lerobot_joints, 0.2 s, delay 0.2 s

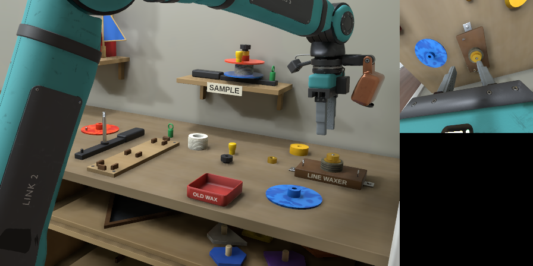R joints 4 15 87 -5 76 74, 810 -75 128, 2 -8 -100, 97 22 0, 48. Camera -42 -544 370, 67 69 -28, 72 -69 4
{"j1.pos": 4.4, "j2.pos": 14.9, "j3.pos": 86.9, "j4.pos": -4.8, "j5.pos": 76.3, "j6.pos": 73.9, "grip.pos": 44}

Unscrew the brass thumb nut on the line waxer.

{"j1.pos": 6.1, "j2.pos": 19.7, "j3.pos": 85.3, "j4.pos": 0.0, "j5.pos": 74.9, "j6.pos": 79.5, "grip.pos": 44}
